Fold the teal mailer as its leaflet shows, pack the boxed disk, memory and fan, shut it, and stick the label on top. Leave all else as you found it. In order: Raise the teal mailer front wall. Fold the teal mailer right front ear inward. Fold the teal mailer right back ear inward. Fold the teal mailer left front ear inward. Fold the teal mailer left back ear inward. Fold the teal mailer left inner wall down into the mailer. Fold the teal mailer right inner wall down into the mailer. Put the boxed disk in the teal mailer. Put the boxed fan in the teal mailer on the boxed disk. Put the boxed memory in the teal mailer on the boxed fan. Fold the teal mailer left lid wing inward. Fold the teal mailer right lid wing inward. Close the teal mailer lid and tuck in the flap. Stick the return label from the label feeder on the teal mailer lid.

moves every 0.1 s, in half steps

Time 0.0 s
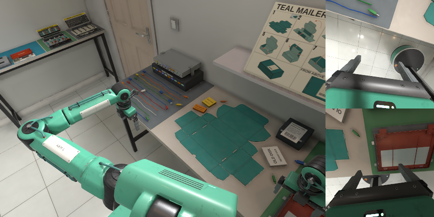C543 R597692322500600500571500430110e642651241 L440695431501600500571499429110e367639373

R500498498 L500498498
B499503499
B498511497
B496522494
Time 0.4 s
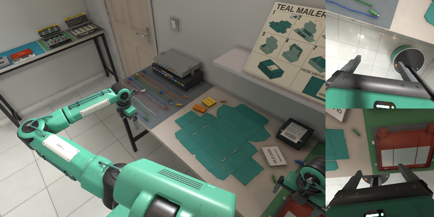C543 R597692322500600500571500430110e640651241 L440695432500600500570499429110e366639374

B495533491
B493542489
B491551487
B490558484
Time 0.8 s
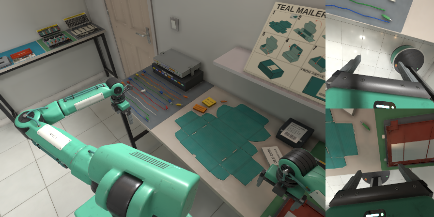C543 R584692329500600500569500428110e626651246 L431695443500600500568499427110e355639388

B489564482
B489567482
B489569482
B489569482
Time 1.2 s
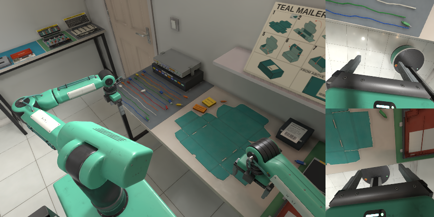C543 R562692342500600500565500424110e602651255 L416695465501600499564499423110e339639410

B489568482
B489564483
B490558484
B491550486
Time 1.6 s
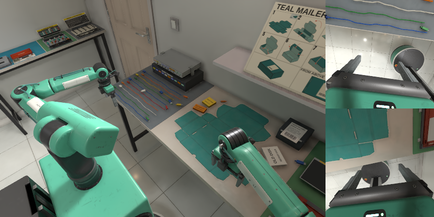C543 R544692353500600500561500421110e579651265 L404696484501600499560499420110e325639434

B493541489
B495531492
B496521494
B498510497
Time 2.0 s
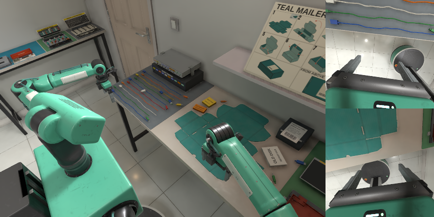C543 R536692359500600500559500419110e567651271 L399696492501600499558499419110e318639446

hold
hold
hold
hold
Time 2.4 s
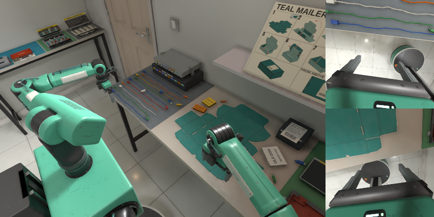C543 R537692358500600500559500419110e567651271 L400695492500600500558499419110e317639446

hold
hold
hold
hold
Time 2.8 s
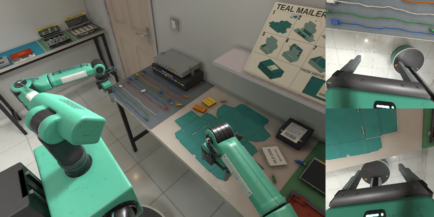C543 R536692359500600500559500419110e567651271 L399695492501600499558499419110e317639446

hold
R494500501500500502500
R486500504503502508500
R477502509506504513500e498500502
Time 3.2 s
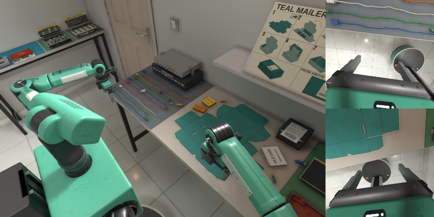C543 R535692359497600501558503419110e567651272 L399695492501600499558499419110e317639446

R467502512506504519500e500500500
R458502517509506525500e500502504
R448500524509510531500e500504504 Le504500504
R439494529510512537500e502504504
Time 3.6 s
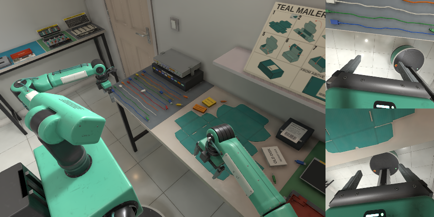C543 R525693364478597508552518416110e567651272 L399695492501600499558499419110e317639446

R431486534511516543500e501506506 Le502496502
R426478538511520549500e500506504 Le502504504
R424470545512526555500e500508504
R427458552511530561500e500508504
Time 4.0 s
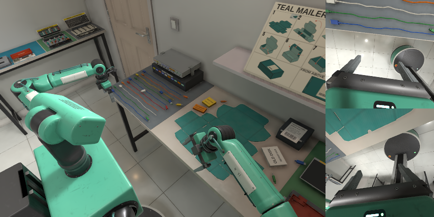C543 R510688373447582521527540412110e567652273 L399695492501600499558499419110e317639446

R434446558507536566500e500510504
R445432564506542570500e500508504
R460424573502548574500e500510504
R481418581498552577500e501512506
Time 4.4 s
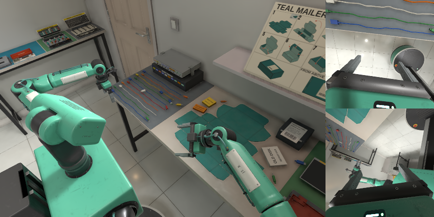C543 R500674388423548543478543412110e567654274 L399695492501600499558499419110e317640446

R506416588495558579500e500514504
R534426591489562582500e500514504
R560438592483566582500e500516504
R586456591479568583500e501514506
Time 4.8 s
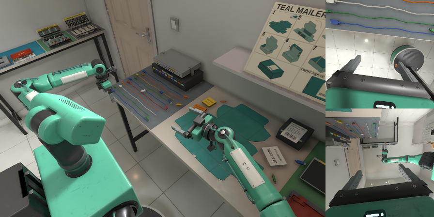C543 R508660407433511573427506432110e567655276 L399695492501600499558499419110e317639446

R610480585475572583500e500514504
R627510573467574582500
R637538557463574581500
R633560542459574581500e501510506
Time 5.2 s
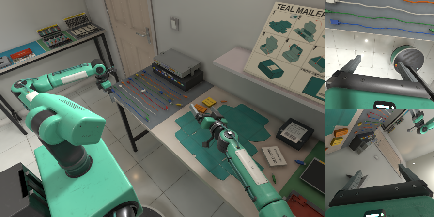C543 R534663422475504597417447480110e567657277 L399695492501600499558499419110e317640446

R619574521455572581500e500504514
R595574502453566582500e501488512
R565570483453562582500
R537562470454560579500
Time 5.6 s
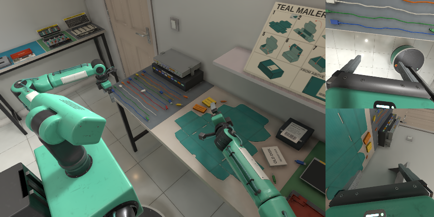C543 R551678422509533594465413534110e568656279 L399695492501600499558499419110e317640446

R515558456454558573500
R502560443453556568500e500466516 Le502500504
R489556433452552562500e500462514
R476552426452550554500e500464514
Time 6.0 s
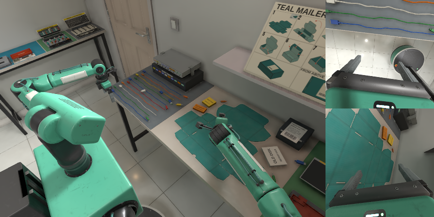C543 R551690411518568571525427564110e568649282 L399695492501600499558499419110e317639446

R469544419451546548500e498468516
R465536415452542541500e498474514
R463524416454538535500e498474514
R461520416455534527500e498476514
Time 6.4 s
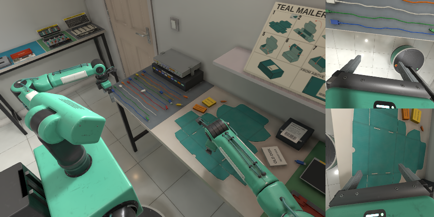C543 R545697396512589543559458569110e567643284 L399695492501600499558499419110e317639446

R461512420458530523500e497478512
R464502428462526518500
R469498435468522516500
R474494445471518511500
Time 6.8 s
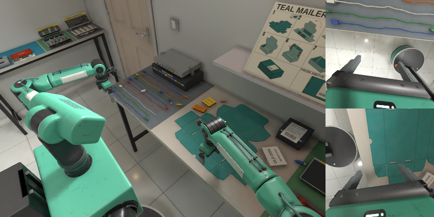C543 R536699379504599513577489563110e567639285 L399695492501600499558499419110e317639446

R479492454477514509500
R482494464483510506500
R487494473486506504500
R492496485492504503500
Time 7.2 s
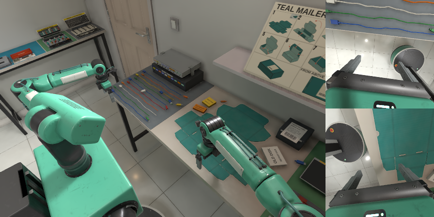C543 R533698373500600500581500558110e567638286 L399695492501600499558499419110e317639446

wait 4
R500498496
hold
hold
R494502501500500500460 L508498495500502498480
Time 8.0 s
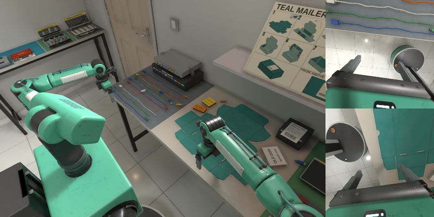C543 R533698373500600500582500558108e567638286 L399695492501600499558499419108e317639446

R474528519500498500460 L550504478499514494500
R450558542500498500460e497524569 L596510461499526488500
R439576553500500500460e493528585 L624514452498532486500
R441576553500500500460 L625514450496534486500
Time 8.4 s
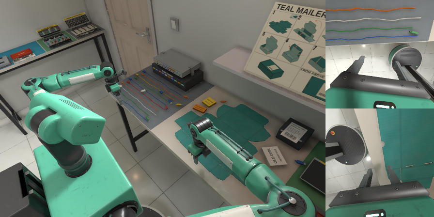C543 R523710382500600499581501558034e566641297 L419698485508600498542494409090e324643454

R458568537502500500460 L623510448498534484500
R476560519502500500473 L623510446498534484500
R492554505 L625510446498534484500
R498550500 L625512448496534484500
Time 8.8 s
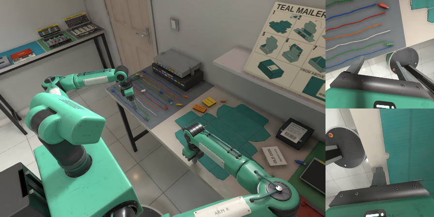C543 R519723386500600500581500558000e565649307 L445700474517598493518490402090e340652468

R500534500 L623512450496532484500
R500518498 L621512448498532484500
R500506498 L621512448498534484500e605540541
R500508498 L623512448498534484500e608538534
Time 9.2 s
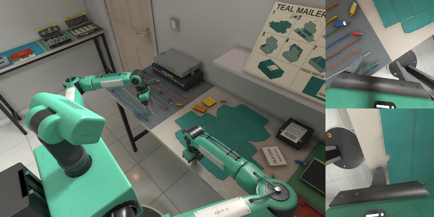C543 R519726386500600500581500558000e565652307 L470703464525596485492487401090e361661477

L623512450498532484500e616536528
L623512448498532484500
L621512448498534484500
L621510448498534484500
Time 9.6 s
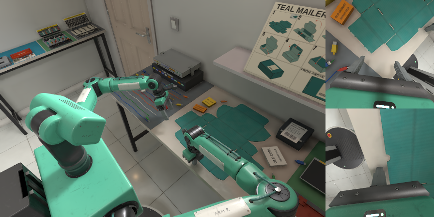C543 R519726386500600500581500558000e565652307 L492705454530593478471487405090e385669482

L621512448498532484500
L621512448498532484500
L621512448498534484500e619528481
L619512451498534484500e616520475
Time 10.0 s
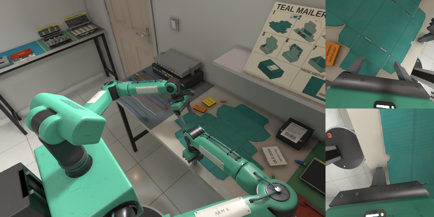C543 R519726386500600500581500558000e565652307 L521708442533588467444491417090e409676480

L619512451498532484500
L619510451498532484500
L621510450498532484500
L616514453498532484500
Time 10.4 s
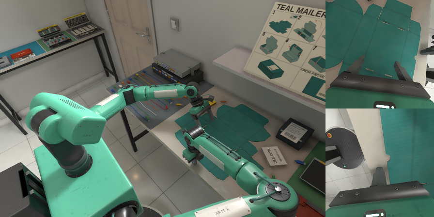C543 R519726386500600500581500558000e565652307 L546711431534584457426496433090e433679471

L592528462499526488500
L564542475499518490500
L533552488
L510554499e509520487
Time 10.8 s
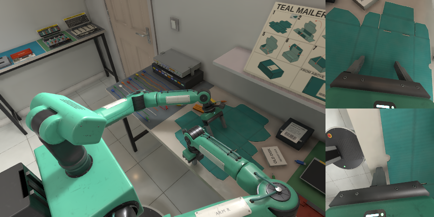C543 R519726386500600500581500558000e565652307 L558720426533582453418499442090e447684462

L498540502
L496520502502500500500
L496514500
L498516500
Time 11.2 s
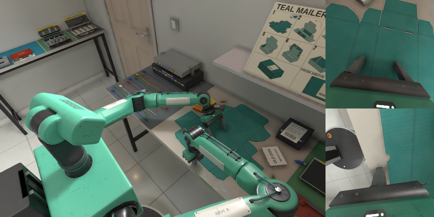C543 R519726386500600501581500558000e565652307 L558723426534582453419500442090e447685462

hold
hold
R513506507498502500500 L496518500
R524506515498504500500 L494522499
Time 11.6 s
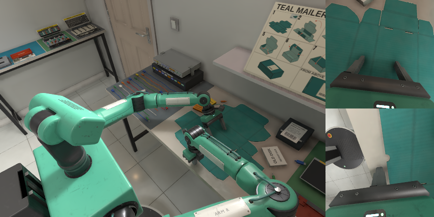C543 R520726387500600500582500558000e564652307 L558723426534581453419500442090e447685462

R530506519500504498500
R524504515
R517498510504500496500
R513492509505500491500
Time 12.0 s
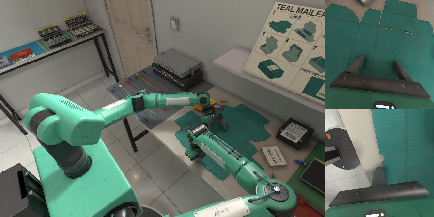C543 R522726388500600500582500557000e564652308 L558723427534581453419500442089e447686462

R513484509510502485500e500476500 L494522499502500502500
R511476509514502480500
R513468511518502478500
R515464510516500478500
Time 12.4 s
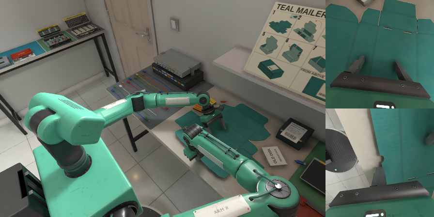C543 R523722389511599507582487556000e564648308 L558723427534581453419500442089e446685462

R520458514
R526456519504500498500
R533458525495500509500
R541462530490500517500
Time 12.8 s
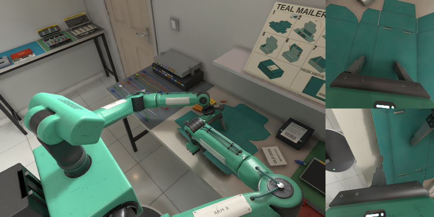C543 R528713392511599507581487557000e564643307 L558723427534581453419500442089e446685462

R550472535488502519500
R559484540488502517500
R561504540493502511500
R560526538e494518523
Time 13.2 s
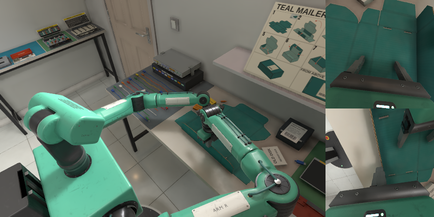C543 R539709400500600500582500557000e563643310 L558723427534581453419500442089e446685462

R550548531e494524523
R539554522500506500500
R522538498500534500500
R507520471500568498500
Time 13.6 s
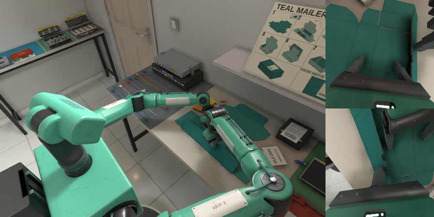C543 R544717403499600501590500543000e563648313 L558723427534581453419500442089e446685462

R495500436500594498500e514492448
R486480411502604498500e518476424
R484484395514608496500e522484387
R490504388527608493500e517498365
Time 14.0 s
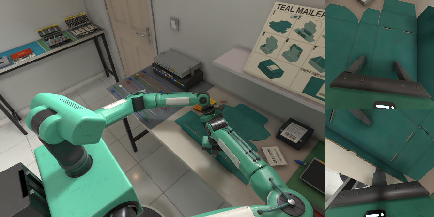C543 R542715388502600504598499481000e566645297 L558723427534581453419500442089e446686462

R509522398535604486500
R529526418532594480500
R541524453528574477500
R544520483520550480500
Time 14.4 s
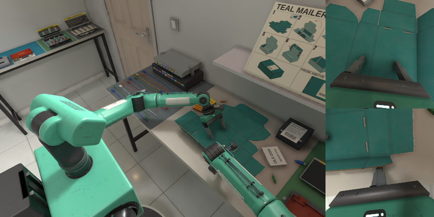C543 R548720371526594521563500422000e567648276 L558723427534581453419500442089e446686462

R547512509504526496500
R551504527489510513500
R545498545483502526500
R532500557483500532500e501498564 Le501508494
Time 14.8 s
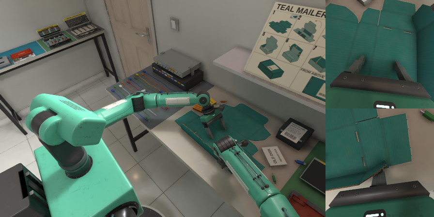C543 R557722376520597514556500417000e568650279 L558723427534581453419500442089e446686462

R511500567490498537500
R491498567498498538500
R472500559507498531500
R459498545512498521500
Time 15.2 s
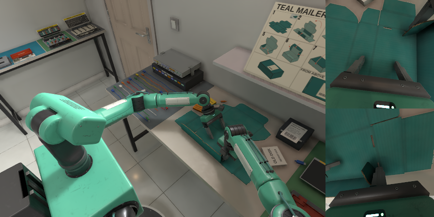C543 R556722390492599512556515418000e567653291 L558723427534581453419500442089e446686462

R447500528511500511500
R443498516509500505500e499506508
R459500511e499498510
R483500512
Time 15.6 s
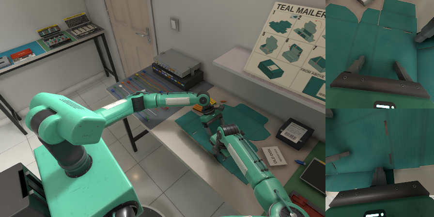C543 R547721394489598517556520419000e567654293 L558723427534581453419500442089e446686462

R519498528
R551492545
R581488541498500498500
R597488526494500497500
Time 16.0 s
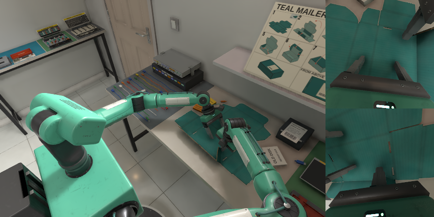C543 R556720401489598516556520419000e566655299 L558723427534581453419500442089e446686462

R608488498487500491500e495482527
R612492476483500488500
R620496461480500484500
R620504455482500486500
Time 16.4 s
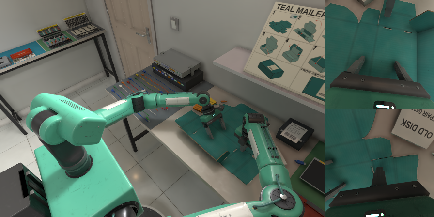C543 R579719398496600505557507418000e565652303 L558723427534581453419500442089e446686462

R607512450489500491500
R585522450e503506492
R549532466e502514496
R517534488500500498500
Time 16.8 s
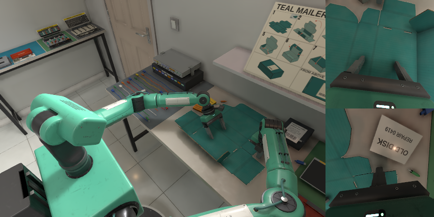C543 R597724389499600501557501418000e566653302 L558723427534581453419500442089e446686462

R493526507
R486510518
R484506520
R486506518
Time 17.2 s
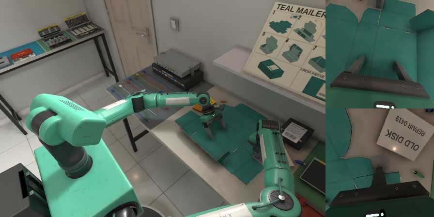C543 R596725390501600500556500417000e565655303 L558723427534581453419500442089e446686462

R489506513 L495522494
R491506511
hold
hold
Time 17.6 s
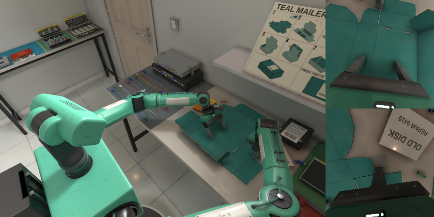C543 R596726391501600500556500417000e565655305 L558723427534581453419500442089e446686462

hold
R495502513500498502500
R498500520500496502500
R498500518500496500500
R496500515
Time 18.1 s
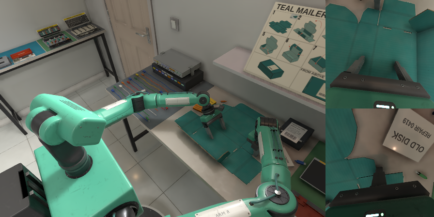C543 R596725393500600499558499419000e564655307 L558723427534581453419500442089e446686462

R495496513
R495490513
R493480513
R493472511
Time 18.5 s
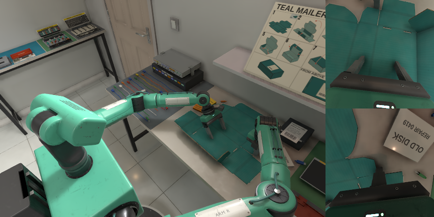C543 R596724394501600498558498419000e564654308 L558723427534582453419500441090e446686462

R490466515
R488462517
R483460524e496482517
R479460530e494480521 Le503504494
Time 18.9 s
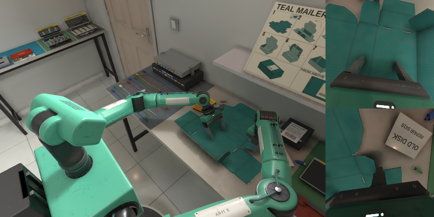C543 R594717396501600498558498419000e564651309 L558723427534582453419500441090e446686462

R474462539e489480529
R471470545504500502500 Le504510496
R465478552509500505500
R460488557513500507500
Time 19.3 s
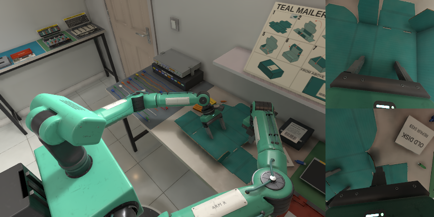C543 R589710404499600501558501419000e562646314 L558723427534581453419500442089e446685462

R460504553515500508500
R460516553515500510500
R465534546515500510500
R472548537513500509500
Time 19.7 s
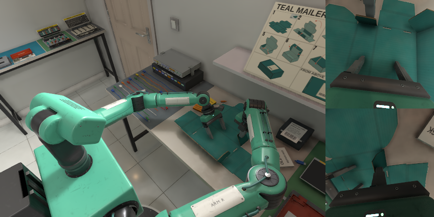C543 R581713415492599511558513420000e561651319 L558723427534581453419500442089e446685462

R482554522
R491550509
R498532502
R500512500
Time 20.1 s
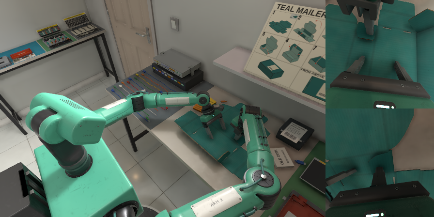C543 R578722418490599514558517420000e560658320 L558723427534581453419500442089e446685462

hold
hold
R472492485499500492540 L507486505507496505460
R443484472498500482540 L508450517511486509460
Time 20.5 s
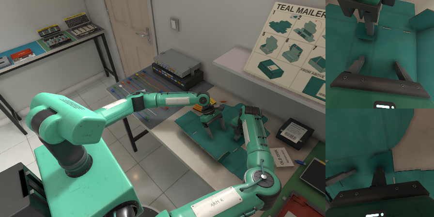C543 R577722417492599514558516420001e561657319 L558722427533583454419500441079e447684462

R428480466497500476540e514462466 L471418529516458514460
R428480470499500474540 L418412537518430518460
R440494480501500472529 L377428534514412519460
R457512491503502472500 L363448519508406517478
